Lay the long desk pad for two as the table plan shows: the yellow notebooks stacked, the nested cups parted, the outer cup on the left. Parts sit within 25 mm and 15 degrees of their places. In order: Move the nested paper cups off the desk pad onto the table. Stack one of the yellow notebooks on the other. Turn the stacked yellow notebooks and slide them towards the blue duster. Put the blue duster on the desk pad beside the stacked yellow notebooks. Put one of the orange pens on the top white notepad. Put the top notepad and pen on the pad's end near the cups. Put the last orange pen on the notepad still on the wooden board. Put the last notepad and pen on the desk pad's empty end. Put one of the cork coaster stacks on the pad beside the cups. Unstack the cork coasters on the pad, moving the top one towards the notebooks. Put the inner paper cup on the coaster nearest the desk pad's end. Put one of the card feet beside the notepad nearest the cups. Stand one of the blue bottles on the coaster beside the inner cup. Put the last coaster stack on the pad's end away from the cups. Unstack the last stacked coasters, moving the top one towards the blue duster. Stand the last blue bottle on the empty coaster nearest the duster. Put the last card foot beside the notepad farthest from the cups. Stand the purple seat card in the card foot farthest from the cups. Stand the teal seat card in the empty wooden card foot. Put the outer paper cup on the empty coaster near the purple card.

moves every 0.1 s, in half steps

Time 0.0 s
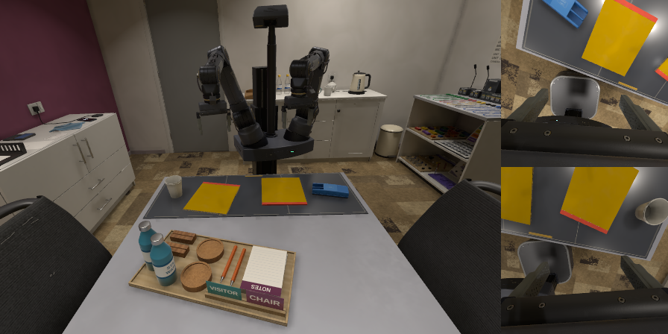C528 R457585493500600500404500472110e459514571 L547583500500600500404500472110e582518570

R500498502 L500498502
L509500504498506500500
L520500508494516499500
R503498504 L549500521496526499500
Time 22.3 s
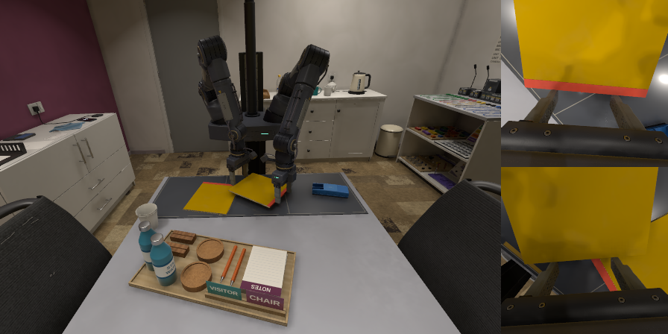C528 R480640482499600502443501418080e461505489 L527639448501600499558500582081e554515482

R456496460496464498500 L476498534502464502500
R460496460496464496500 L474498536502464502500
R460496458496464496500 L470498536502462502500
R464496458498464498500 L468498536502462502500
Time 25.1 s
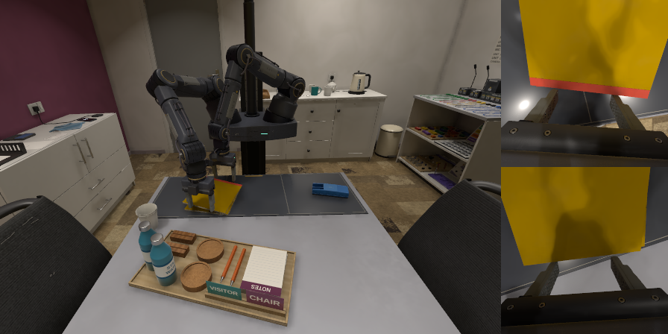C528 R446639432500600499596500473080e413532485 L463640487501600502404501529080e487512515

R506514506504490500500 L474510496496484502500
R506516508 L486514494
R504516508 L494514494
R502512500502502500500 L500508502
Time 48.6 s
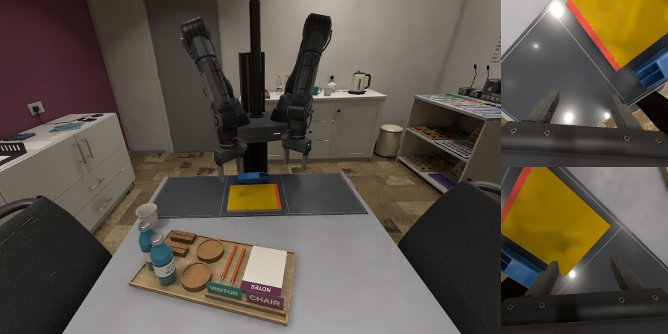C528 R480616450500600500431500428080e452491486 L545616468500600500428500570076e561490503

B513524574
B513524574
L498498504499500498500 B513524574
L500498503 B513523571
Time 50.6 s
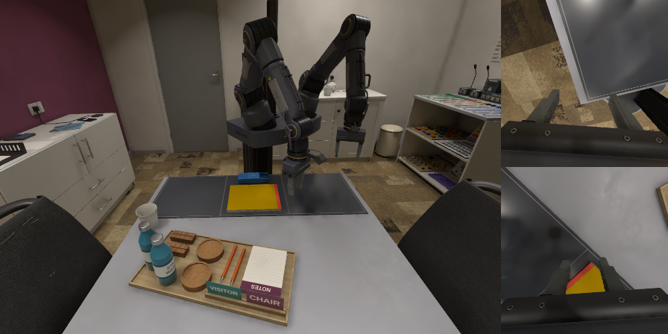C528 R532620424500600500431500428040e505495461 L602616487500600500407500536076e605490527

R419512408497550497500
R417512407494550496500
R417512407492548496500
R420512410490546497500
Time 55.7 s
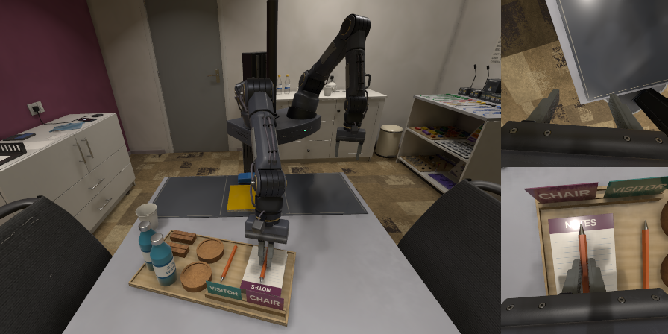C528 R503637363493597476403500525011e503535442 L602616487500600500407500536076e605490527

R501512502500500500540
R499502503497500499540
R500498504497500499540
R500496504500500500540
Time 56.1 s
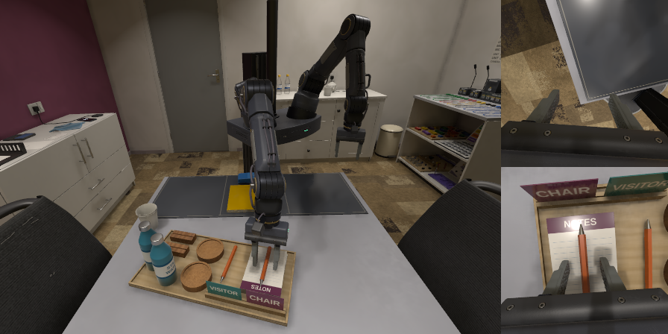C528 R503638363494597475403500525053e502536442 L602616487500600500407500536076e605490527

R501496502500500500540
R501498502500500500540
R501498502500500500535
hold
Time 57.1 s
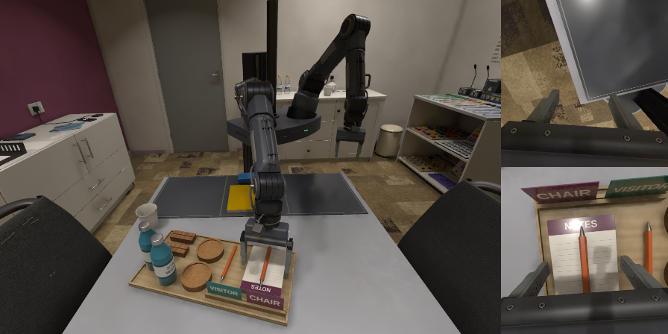C528 R503638362494597475403500525110e502538442 L602616487500600500407500536076e605490527

R499512498
R501510502
hold
hold
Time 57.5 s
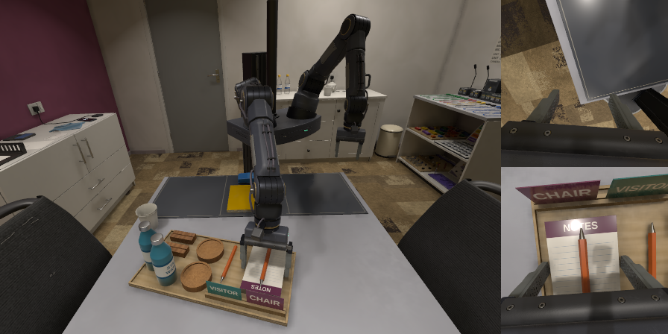C528 R503640361494597475403500525110e502541442 L602616487500600500407500536076e605490527

hold
R501496504500498500478
hold
hold
R499498503
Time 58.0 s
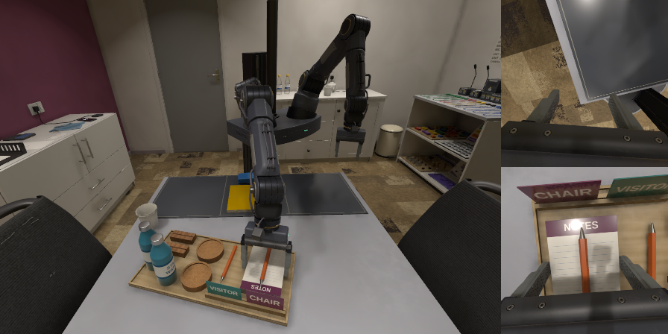C528 R503640361494597475403500525105e502541442 L602616487500600500407500536076e605490527

hold
hold
R501492502
R501480502
R500466504498498501500
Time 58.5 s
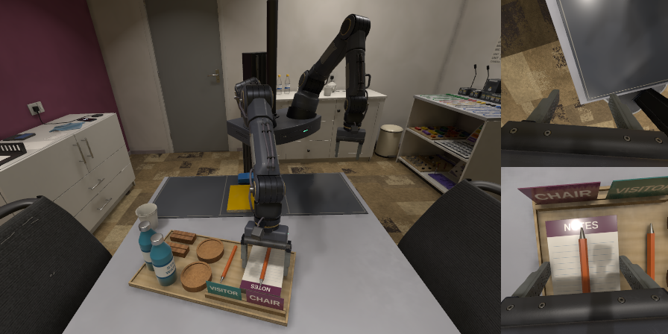C528 R503639361494597475403500525104e502539442 L602616487500600500407500536076e605490527

R495460510498494501500
R486452520500486500500
R472442534500474500500
R457434550500460500500
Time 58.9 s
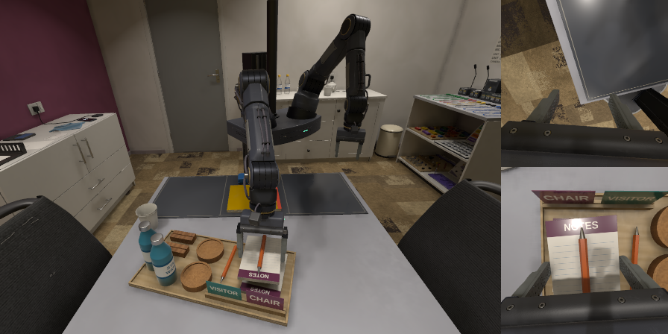C528 R499629365496596474401500514104e498526444 L602616487500600500407500536076e605490527

R447432564502450499500
R440436575502446499500
R439444582500444500500
R434452586500444500500
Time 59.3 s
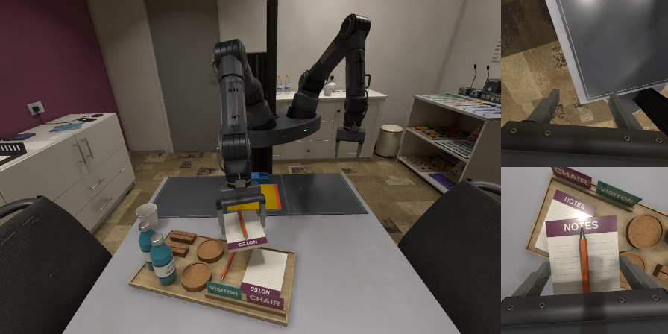C528 R487616380507596474403500474104e479507454 L602616487500600500407500536076e605490527

R433460589502444499500
R430468594503444501500
R431476596500448500500
R432484598500452500500
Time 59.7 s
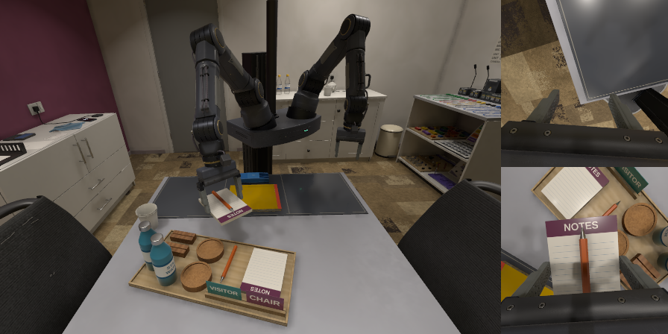C528 R473610399516597479422500438104e461498467 L602616487500600500407500536076e605490527

R430490598500452500500
R432496598502454499500
R434500597502458499500
R433508602500460500500
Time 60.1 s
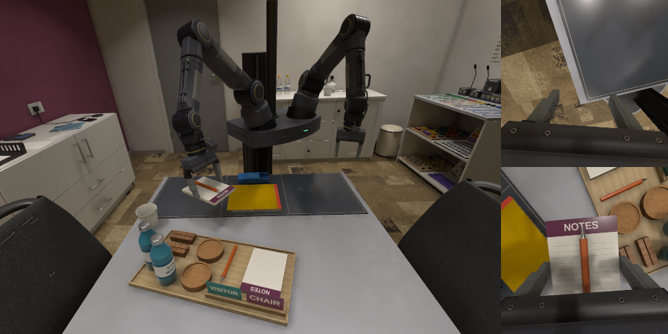C528 R458609420522597486447500415104e449494480 L602616487500600500407500536076e605490527

R433512602500462500500
R434518599500466500500
R437524596500470500500
R440530597500474500500e460512542
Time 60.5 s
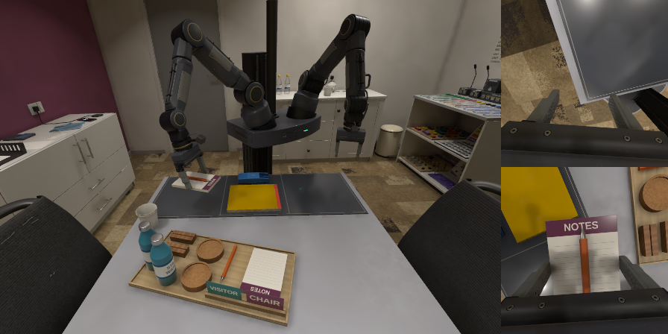C528 R443613441525597492470500404104e441493491 L602616487500600500407500536076e605490527

R441534599500476500500e460516542
R443538594501478502500e463522537
R445542593501480502500e462526535
R447548592500482500500
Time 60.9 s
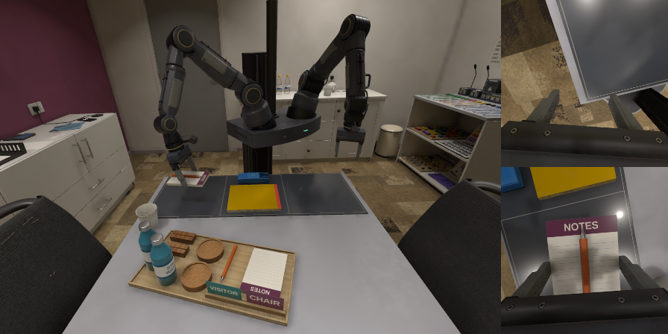C528 R431622462525597497487500401104e433498500 L602616487500600500407500536076e605490527

R448552590500486500500
R450556585500488500500
R457554574501490502500
R470552556501492502500
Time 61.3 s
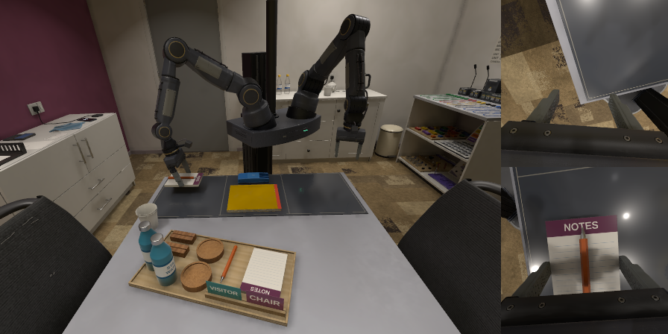C528 R420634479526597499497500400104e424507508 L602616487500600500407500536076e605490526

R483544534
R493536515
R498526505
R501518502500500500510
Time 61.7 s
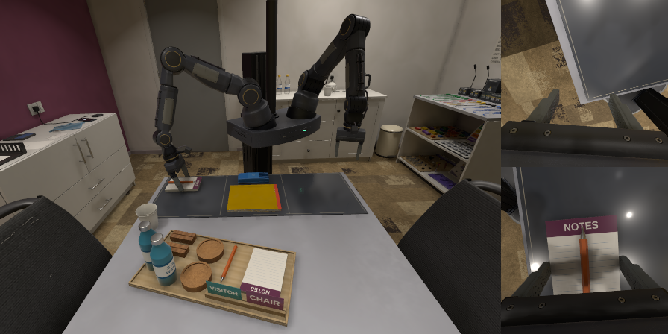C528 R418643484526597500499500400104e420514509 L602616487500600500407500536076e605490526

R501508502
hold
hold
hold
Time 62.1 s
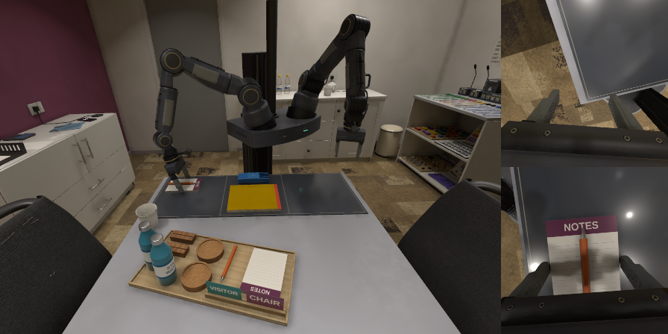C528 R418644484526597500499500400110e419515509 L602616487500600500407500536076e605490526

hold
hold
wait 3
R498498501
hold
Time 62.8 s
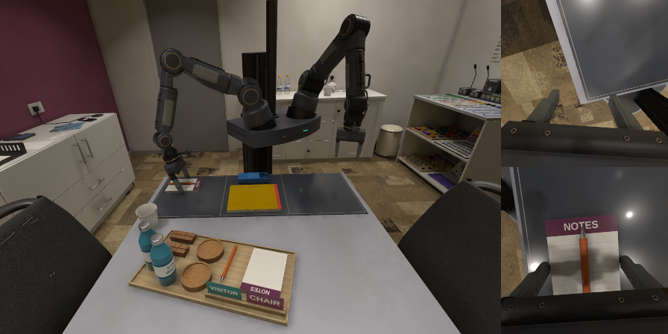C528 R417644484526597500499500400110e419515509 L602616487500600500407500536076e605490526

hold
hold
R501478502
R502460499
R507452489500504500500
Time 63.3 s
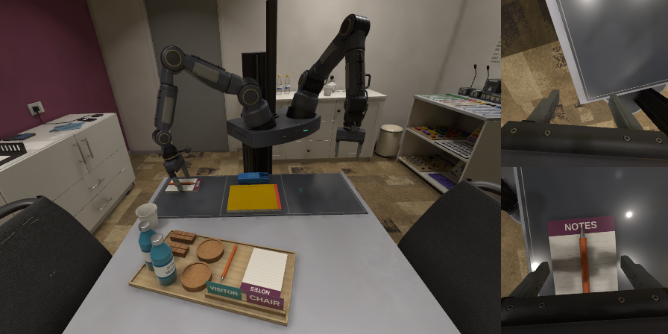C528 R417640483525597500499500400110e421511509 L602616487500600500407500536076e605490526

R514452474499508498460
R525450442500518500460
R537452416500528500460
R547454397500534500500
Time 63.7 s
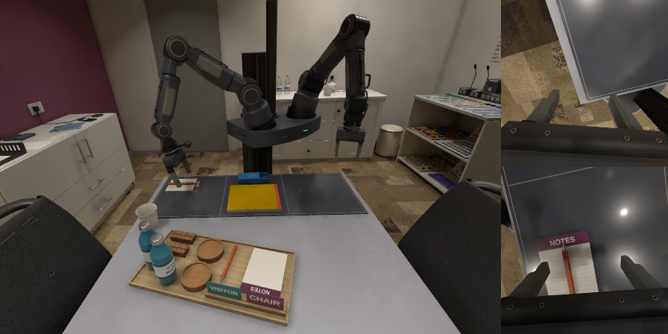C528 R422630471525597497486500401110e427503504 L602616487500600500407500536076e605490526

R553456389500540500500
R555462388498542501460
R556466386498544501460
R557472383501546502460
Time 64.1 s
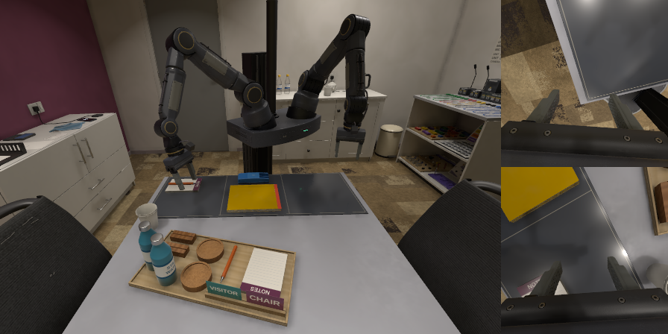C528 R434622446522597489455500410070e436498492 L602616487500600500407500536076e605490526

R556478386501546502460
R560482386500548500460
R559488389500550500473
R560496386498552501500
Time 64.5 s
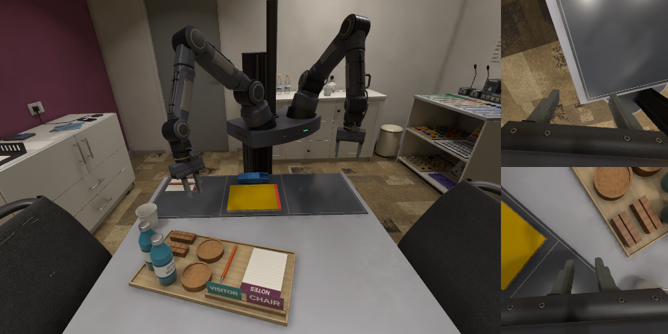C528 R447618421517597483427501432026e447498477 L602616487500600500407500536076e605490527

R562504385498554501500
R562516390500558500500
R563526389498562501500
R562538396498562501500
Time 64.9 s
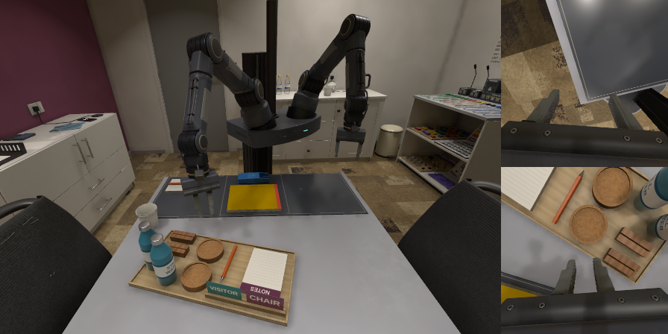C528 R460622396508597477405500469026e463505460 L602616487500600500407500536076e605490527

R561546401498562501500
R558552408498560501500
R553552419496556501500
R539542439496544501500
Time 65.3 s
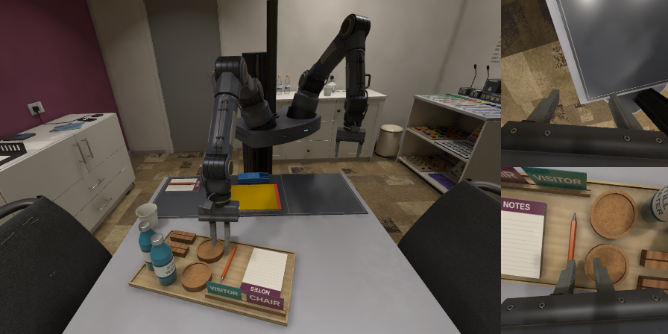C528 R473633375497597475401500513026e484522446 L602616487500600500407500536076e605490527

R528530460498530501500
R512516481497516499500
hold
hold
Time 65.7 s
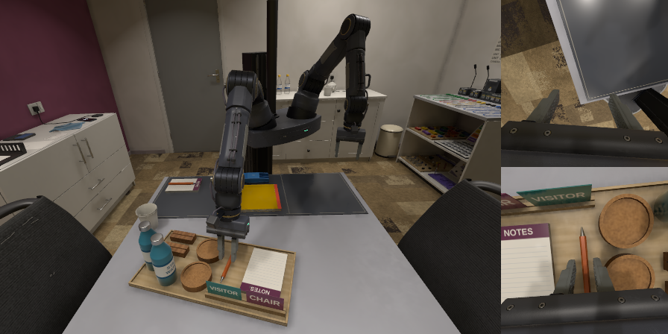C528 R476637369493597475404500527026e490530443 L602616487500600500407500536076e605490527

hold
hold
hold
R501512504
R501524504
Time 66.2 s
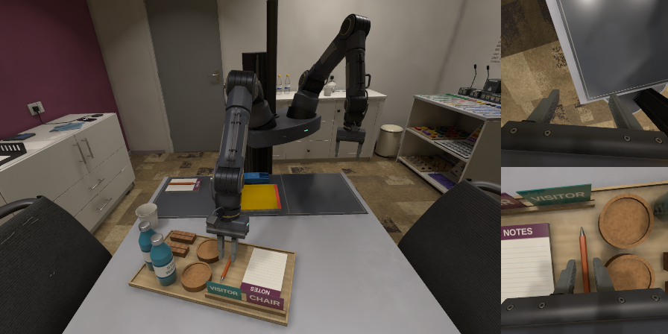C528 R476638369493597475404500526026e490530443 L602616487500600500407500536076e605490527

R501528502
R501520502
R501512504
hold
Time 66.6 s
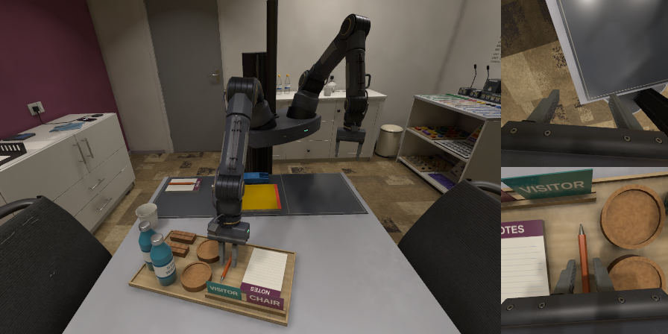C528 R476643369493597475404500527026e490534442 L602616487500600500407500536076e605490527

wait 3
R501496502
hold
hold
R501496504
hold
hold
R501496502500500500474
hold
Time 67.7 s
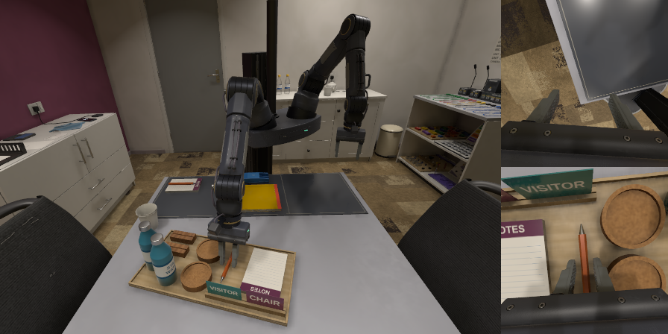C528 R477643369493597475404500526026e490534442 L602616487500600500407500536076e605490527

hold
hold
hold
hold
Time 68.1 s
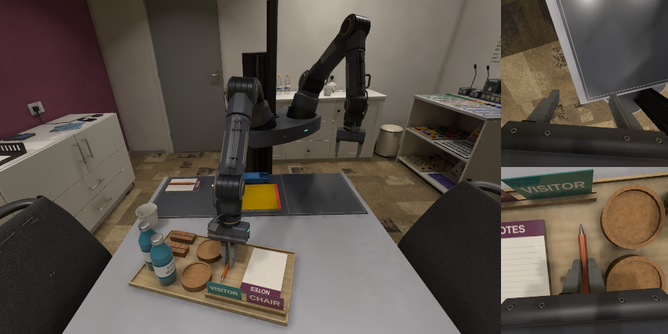C528 R477643369493597475404500526011e490534442 L602616487500600500407500536076e605490527

R499492503
R499478503
R506466500
R516462498
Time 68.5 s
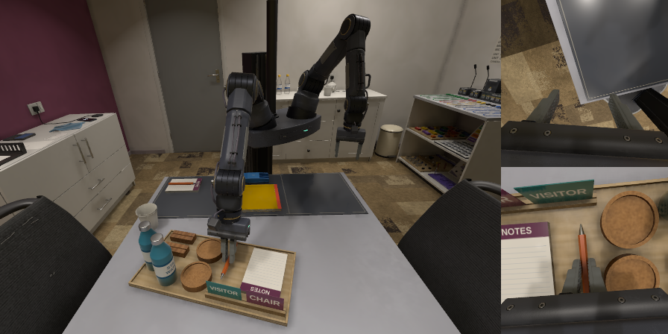C528 R478638369494597475404500526011e490531443 L602616487500600500407500536076e605490527

R538464492
R565466485501502502500
R587478481
R601498478500502500500
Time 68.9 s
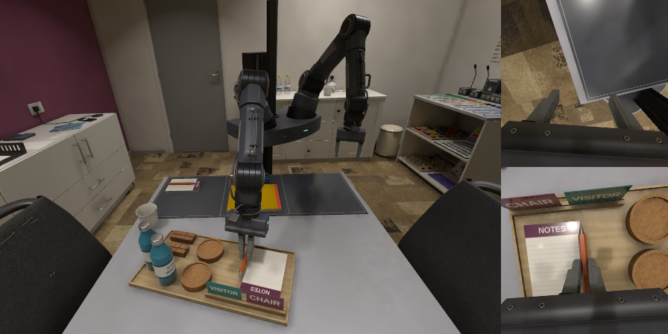C528 R492633365492597475404499527011e499529443 L602616487500600500407500536076e605490527

R587514481
R556524490
R526526497
R511526500
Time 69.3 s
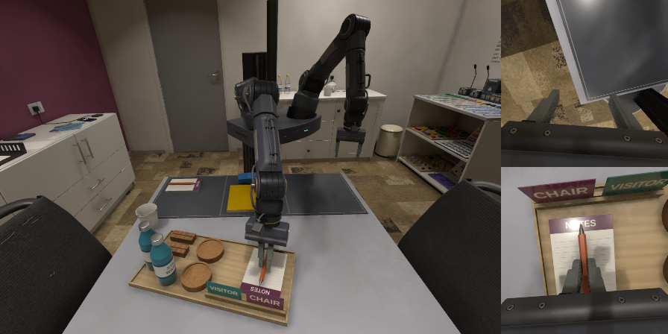C528 R503639363493597476404500528011e506537443 L602616487500600500407500536076e605490527

R503518501498502501540
R499508503500502500540
R499498503500500500540
R499498503500500500540
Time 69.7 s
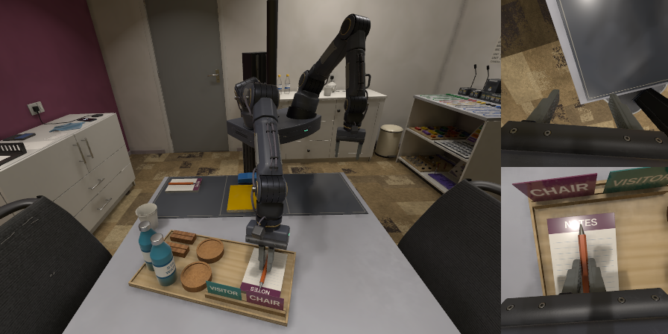C528 R503641363492597476404500529016e506540442 L602616487500600500407500536076e605490527

R501498504500500500540
R501498502500500500540
R501498502498500501540
R499498503498500501540
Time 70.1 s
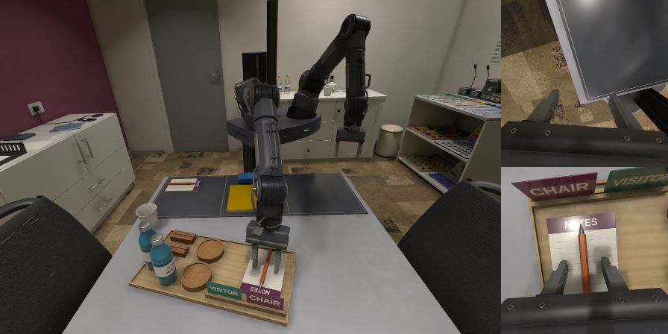C528 R503641362492597475404499529051e507540442 L602616487500600500407500536076e605490527

R500496504499500498540
R501496502499500498540
R501496502500500500540
R501498504501500502535
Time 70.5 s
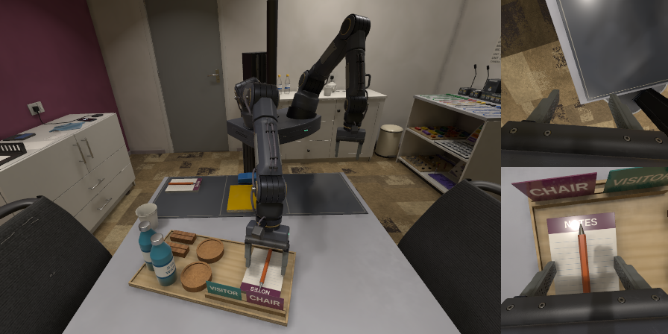C528 R503641363493597475404500529091e506540442 L602616487500600500407500536076e605490527

hold
hold
R499496503
hold
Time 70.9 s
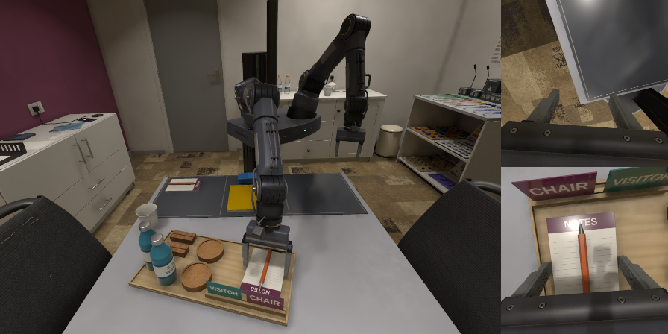C528 R503641363492597475404499529110e507540442 L602616487500600500407500536076e605490527

hold
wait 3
R499496496
R498498490
R498506494499498498500
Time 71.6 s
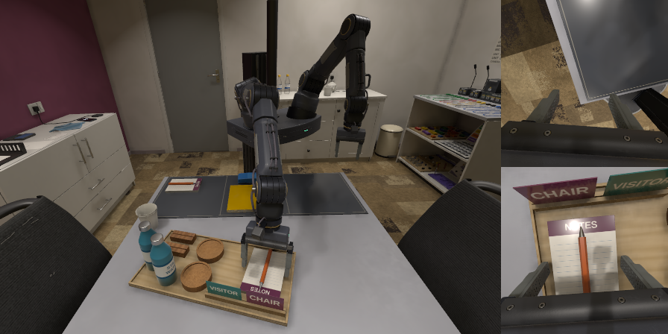C528 R503641361492597475404499529110e506541442 L602616487500600500407500536076e605490527

R500514500
R501508502500500500500
hold
hold
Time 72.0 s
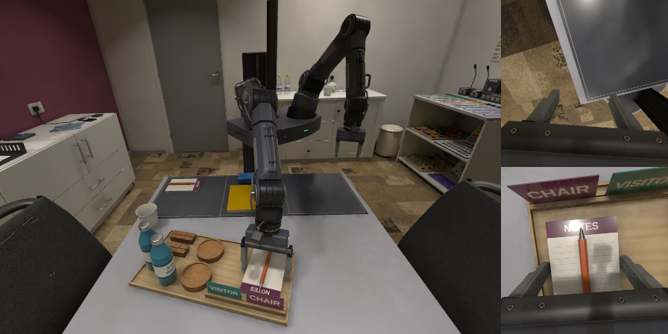C528 R503643361493597476404500528110e506544442 L602616487500600500407500536076e605490527

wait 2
R499498503500500500478
hold
R501498504
hold
